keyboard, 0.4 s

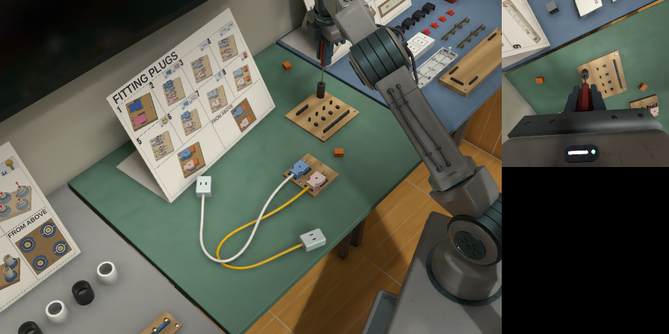R 166 1027 1251, 1 100 0, 48 -1 -88, 20. Base. Camera 1932, -2 76 65, 100 2 0

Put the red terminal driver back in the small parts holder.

> f34 x6
